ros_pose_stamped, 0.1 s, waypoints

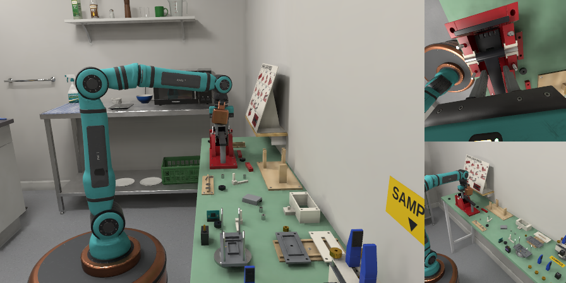R 533 288 122, 0 0 -100, 98 18 0, 35. Camera 761 -1204 490, -17 95 -26, 98 17 -3
pose: {position: {x: 0.5331, y: 0.2875, z: 0.1222}, orientation: {x: 0.640, y: 0.769, z: -0.001, w: 0.001}}
gripper: {position: 0.0346}

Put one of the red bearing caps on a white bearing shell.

pose: {position: {x: 0.5595, y: 0.2592, z: 0.1581}, orientation: {x: 0.640, y: 0.768, z: 0.001, w: 0.000}}
